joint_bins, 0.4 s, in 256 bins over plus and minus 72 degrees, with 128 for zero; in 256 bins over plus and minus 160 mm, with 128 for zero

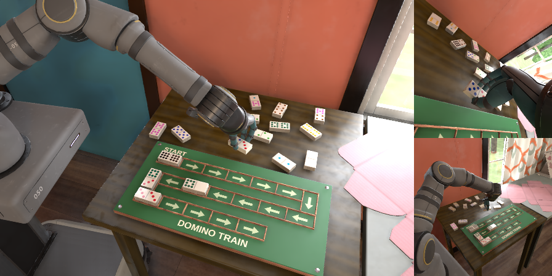R joints -43 61 -46 81 -87 -56 81, 570 209 63, 1 1 -100, 50 87 1, 23, tips 12 20 105, 19 55 106, 3 57 106. Torso joints 504. Base. Camera 610 -351 637, -15 69 -71, 98 20 -2

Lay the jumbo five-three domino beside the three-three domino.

108 109 123 168 147 164 142 26 128 128 128 128 128 128 128 128 128 128 128 128 128
